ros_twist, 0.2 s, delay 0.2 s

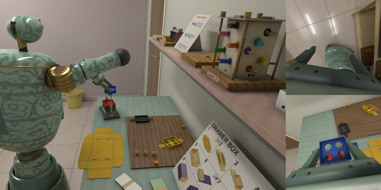R 444 -259 1008, 36 -61 -70, -86 -51 -1, 88. L 371 179 725, 0 0 -100, 0 -100 0, 110. Base. Camera -586 -897 1482, 85 34 -40, 38 -92 4

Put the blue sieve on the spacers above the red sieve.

right_twist: {linear: {x: 0.001, y: 0.090, z: -0.030}, angular: {x: 0.01, y: -0.04, z: 0.45}}
right_gripper: {position: 0.087}
left_twist: {linear: {x: 0.000, y: 0.000, z: 0.000}, angular: {x: 0.00, y: 0.00, z: 0.00}}
left_gripper: {position: 0.110}
cmd_vel: {linear: {x: 0.000, y: 0.000}, angular: {z: 0.00}}
